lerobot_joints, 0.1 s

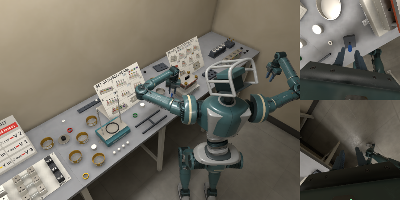R joints 103 71 -87 77 91 -106 85, 455 -504 1022, 0 0 -100, -98 -20 0, 33. L joints 92 64 -86 118 -86 94 -133, 395 264 945, 1 -1 -100, -13 -99 1, 30. Torso joints 343. Base. Camera -837 471 2094, 71 -2 -71, -2 -100 0
{"right_j1.pos": 103.0, "right_j2.pos": 71.1, "right_j3.pos": -86.6, "right_j4.pos": 77.4, "right_j5.pos": 90.6, "right_j6.pos": -106.1, "right_j7.pos": 84.8, "right_grip.pos": 30, "left_j1.pos": 92.4, "left_j2.pos": 63.5, "left_j3.pos": -85.9, "left_j4.pos": 118.2, "left_j5.pos": -86.2, "left_j6.pos": 94.5, "left_j7.pos": -132.8, "left_grip.pos": 27, "t1.pos": 342.6, "forward.pos": 0.0, "left.pos": 0.0, "turn_left.pos": 0.0}

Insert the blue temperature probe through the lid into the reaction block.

{"right_j1.pos": 103.0, "right_j2.pos": 71.1, "right_j3.pos": -86.6, "right_j4.pos": 77.4, "right_j5.pos": 90.6, "right_j6.pos": -106.1, "right_j7.pos": 84.8, "right_grip.pos": 30, "left_j1.pos": 90.1, "left_j2.pos": 63.8, "left_j3.pos": -86.9, "left_j4.pos": 118.7, "left_j5.pos": -88.6, "left_j6.pos": 92.1, "left_j7.pos": -132.9, "left_grip.pos": 27, "t1.pos": 342.6, "forward.pos": -0.2, "left.pos": 0.1, "turn_left.pos": 0.0}
